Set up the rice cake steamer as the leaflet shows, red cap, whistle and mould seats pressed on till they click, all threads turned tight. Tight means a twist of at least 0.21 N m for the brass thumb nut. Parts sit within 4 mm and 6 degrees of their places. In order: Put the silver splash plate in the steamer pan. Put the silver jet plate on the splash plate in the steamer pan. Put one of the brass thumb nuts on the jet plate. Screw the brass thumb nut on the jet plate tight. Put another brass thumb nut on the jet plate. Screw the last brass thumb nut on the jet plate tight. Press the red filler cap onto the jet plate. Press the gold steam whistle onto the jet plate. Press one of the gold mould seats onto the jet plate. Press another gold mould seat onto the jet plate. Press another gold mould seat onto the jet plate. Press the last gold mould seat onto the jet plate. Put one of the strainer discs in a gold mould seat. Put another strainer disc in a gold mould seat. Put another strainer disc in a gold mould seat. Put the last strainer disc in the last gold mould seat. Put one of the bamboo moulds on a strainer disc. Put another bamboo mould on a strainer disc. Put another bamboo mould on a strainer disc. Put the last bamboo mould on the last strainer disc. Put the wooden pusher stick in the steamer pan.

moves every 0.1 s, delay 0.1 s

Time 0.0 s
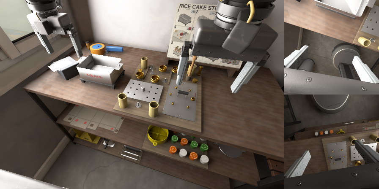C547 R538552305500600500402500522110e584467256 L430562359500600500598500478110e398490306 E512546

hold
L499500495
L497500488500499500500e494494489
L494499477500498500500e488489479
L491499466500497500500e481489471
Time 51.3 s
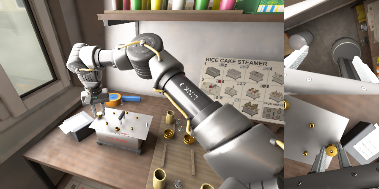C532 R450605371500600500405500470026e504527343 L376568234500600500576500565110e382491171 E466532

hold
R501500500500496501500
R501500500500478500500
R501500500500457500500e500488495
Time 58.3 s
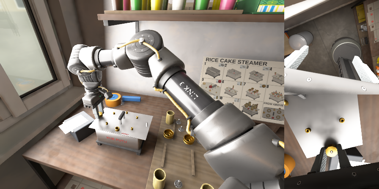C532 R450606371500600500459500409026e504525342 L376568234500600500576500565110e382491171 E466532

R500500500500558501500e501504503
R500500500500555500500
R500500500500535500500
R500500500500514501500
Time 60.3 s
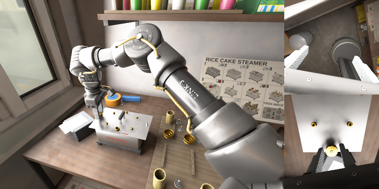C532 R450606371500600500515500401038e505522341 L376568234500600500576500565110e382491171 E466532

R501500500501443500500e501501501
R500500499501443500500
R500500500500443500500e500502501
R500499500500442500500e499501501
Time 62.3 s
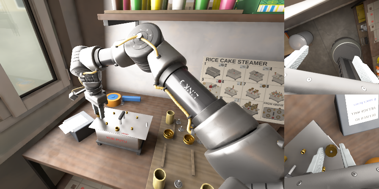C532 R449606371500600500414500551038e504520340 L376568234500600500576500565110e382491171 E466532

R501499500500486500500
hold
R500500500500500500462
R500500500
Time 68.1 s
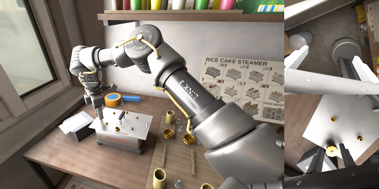C532 R450606371500600500568500427038e505522341 L376568234500600500576500565110e382491171 E466532

R501500500500443500500e501499500
R501500500500443500500e500499500
R500500500500443500500e500500500
R500500500500443500500e500502501
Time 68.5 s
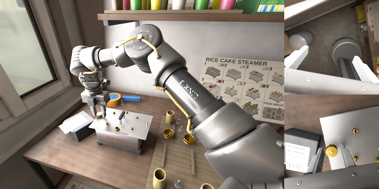C532 R450606371500600500599500489038e505522341 L376568234500600500576500565110e382491171 E466532

R499499500500442500500e500501500
R500500500501443500500e500499500
R500500500501443500500e501499500
R501500500500443500500e501500500
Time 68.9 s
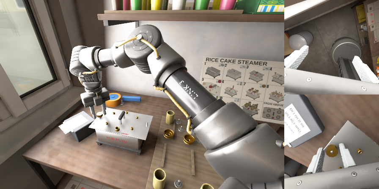C532 R449606371500600500577500564038e505522341 L376568234500600500576500565110e382491171 E466532

R500500500500443500500e500500500
R500500500500443500500e500499499
R500499500500443500500e500500500
R500500500500442500500e500502501
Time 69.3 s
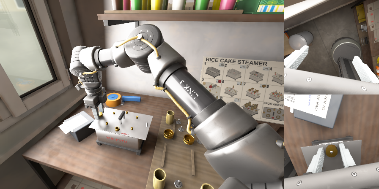C532 R450606371500600500497500600038e505521341 L376568234500600500576500565110e382491171 E466532

R500499500500442500500e500501501
R500500500500443500500
R500500500500443500500
R500500499500455500500
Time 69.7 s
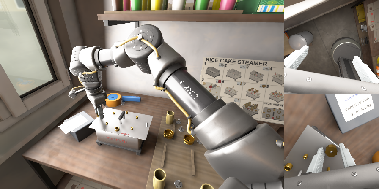C532 R450606371500600500433500574038e505521341 L376568234500600500576500565110e382491171 E466532

R501499500500476500500
R501500500500493500500
hold
R500500500500501500462
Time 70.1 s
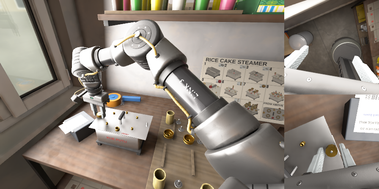C532 R450606371500600500408500540038e504519339 L376568234500600500576500565110e382491171 E466532

hold
hold
hold
hold
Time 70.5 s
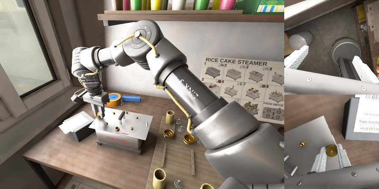C532 R450606371500600500409500541026e504519339 L376568234500600500576500565110e382491171 E466532

hold
R500500500500512500500
R500500500500533500500
R499500500500550500500
R499500500500557500500
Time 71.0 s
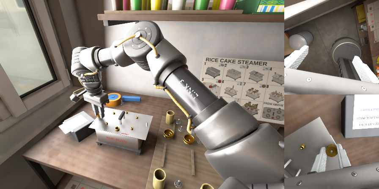C532 R450606371500600500425500566026e504521341 L376568234500600500576500565110e382491171 E466532

R499500500500557500500
R500500500500557500500
R500500500500557500500e502508504
R500500500500557500500e501502501
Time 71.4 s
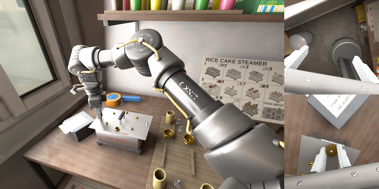C532 R450606371500600500485500599026e504525342 L376568234500600500576500565110e382491171 E466532

R500500500500557500500e499499499
R499500500500557500500e501499499
R499500500500558500500e501501500
R499500500500557500500e502500500
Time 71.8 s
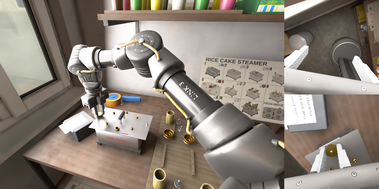C532 R450606371500600500561500579026e504525343 L376568234500600500576500565110e382491171 E466532

R500500500500556500500e501499500
R500500500500557500500e501499500
R500500500500557500500e500500500
R500500500500557500500e500500500
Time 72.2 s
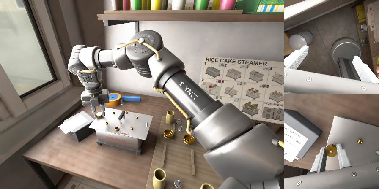C532 R450606371500600500600500501026e505525343 L376568234500600500576500565110e382491171 E466532

R499500500500557500500e501501500
R499500500500557500500e501501500
R499500500500558500500e501501500
R499500500500557500500e502500500
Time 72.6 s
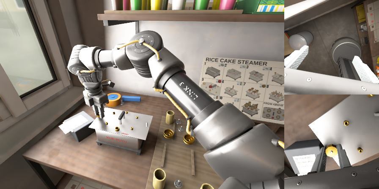C532 R450606371500600500569500428026e504525343 L376568234500600500576500565110e382491171 E466532

R500500500500557500500e500500500
R500500500500557500500e500500500
R500500500500557501500e501501502
R500500500500557501500e501499501
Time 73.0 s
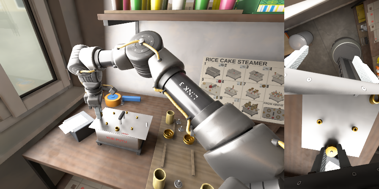C532 R450606371500600500496500400026e505526343 L376568234500600500576500565110e382491171 E466532

R499500500500557500500e501499499
R499500500500556500500e500501500
R499500500500557500500
R499500500500557500500e502505502
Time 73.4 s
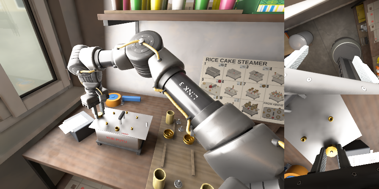C532 R450606371500600500425500434026e504527343 L376568234500600500576500565110e382491171 E466532

R500500500500545501500
R500500500500524501500
hold
hold
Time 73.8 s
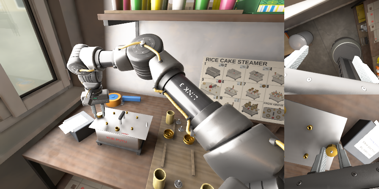C532 R450606371500600500402500479026e505528344 L376568234500600500576500565110e382491171 E466532

hold
R499500500500499500512
hold
hold
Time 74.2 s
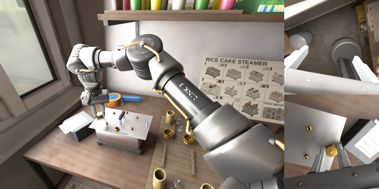C532 R450606371500600500402500479026e504528344 L376568234500600500576500565110e382491171 E466532

hold
hold
hold
R501500500500488500500
R501500500500467500500e502490497
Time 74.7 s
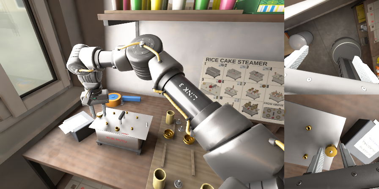C532 R449606371500600500403500477038e504527343 L376568234500600500576500565110e382491171 E466532

R500499500500450500500
R500499500500444500500
R500499500500442500500
R500500500500443500500
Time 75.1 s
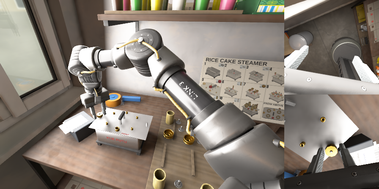C532 R449606371500600500431500428038e504524342 L376568234500600500576500565110e382491171 E466532

R500500500500443500500e500497498
R501500500500443500500e501502501
R500500500500442500500
R500500500500443500500e501500500
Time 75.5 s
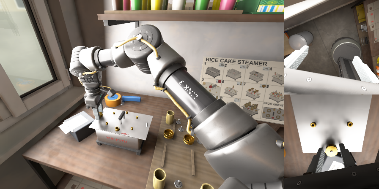C532 R450606371500600500515500401038e505522341 L376568234500600500576500565110e382491171 E466532

R500500499501443500500e501501501
R501500500501443500500e501502502
R501500500500443500500e500501501
R500500500500443500500e500500500
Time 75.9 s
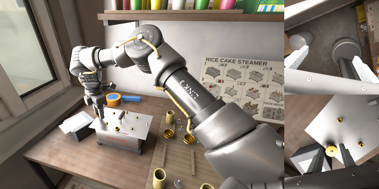C532 R450606371500600500582500443038e505522341 L376568234500600500576500565110e382491171 E466532

R500500500500443500500e500499499
R500500500500444500500e500499499
R500499500500443500500e500500500
R500500500501443500500e500499500
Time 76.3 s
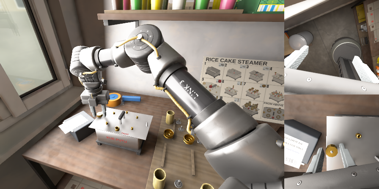C532 R450606371500600500598500520038e505522341 L376568234500600500576500565110e382491171 E466532

R500500500501443500500e500501501
R500500500500443500500
R500500500500443500500e500500500
R500500500500443500500e501502501
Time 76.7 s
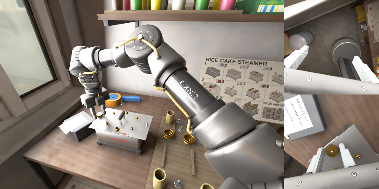C532 R450606371500600500562500579038e505522341 L376568234500600500576500565110e382491171 E466532

R500499500500443500500e501502501
R500500500500443500500e500500500
R501500500500443500500e500499500
R501500500500444500500e500500500
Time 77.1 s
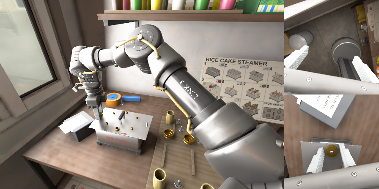C532 R449606371500600500485500599038e505522341 L376568234500600500576500565110e382491171 E466532

R500500500500444500500e500499499
R500500500500443500500e500498499
R500499500500455500500
R500499500500476500500
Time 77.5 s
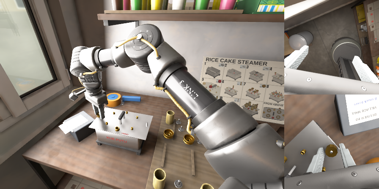C532 R450606371500600500419500558038e505521341 L376568234500600500576500565110e382491171 E466532

hold
R500500500
R500500500500501500462
hold
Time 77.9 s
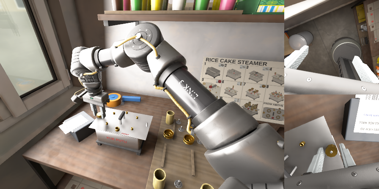C532 R450606371500600500408500540038e504521340 L376568234500600500576500565110e382491171 E466532

hold
hold
R500500500500511500500
R500500500500532500500
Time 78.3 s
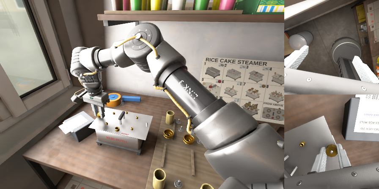C532 R450606371500600500409500540026e504521340 L376568234500600500576500565110e382491171 E466532

R500500500500549500500
R500500500500554500500
R500500500500555500500
R500500500500555500500e501506503
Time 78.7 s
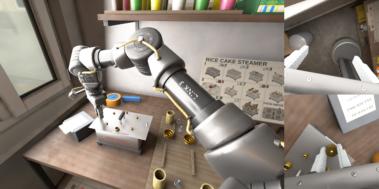C532 R450606370500600500454500589026e505525343 L376568234500600500576500565110e382491171 E466532

R500500500500554500500e501501500
R500500500500554500500e500498499
R500500500500555500500
R500500500500556500500e500501501
